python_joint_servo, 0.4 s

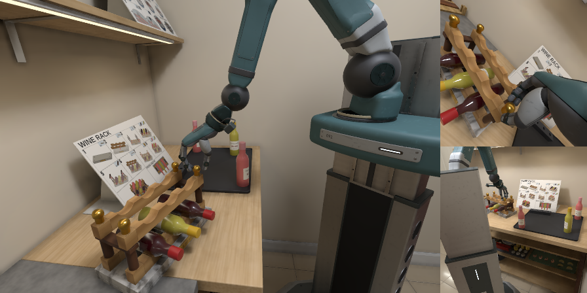R joints 41 28 136 -23 -2, 408 -281 185, 2 -4 -100, 77 -63 4, 28, tips 15 24 125, 21 67 126, 4 66 126. Torso joints 772. Base. Camera 668 268 462, -50 -80 -34, -83 55 -4
arm.servo_j([0.711, 0.480, 2.374, -0.396, -0.028])
arm.gripper.move(0.028)
arm.move_thumb(0.015, 0.024, 0.125)
arm.move_index(0.021, 0.067, 0.126)
arm.move_middle(0.004, 0.066, 0.126)
torso.move(0.772)
base.move(0.000, 0.000, 0.000)

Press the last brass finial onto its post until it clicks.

arm.servo_j([0.710, 0.469, 2.376, -0.386, -0.027])
arm.gripper.move(0.031)
arm.move_index(0.021, 0.069, 0.126)
arm.move_middle(0.004, 0.069, 0.126)
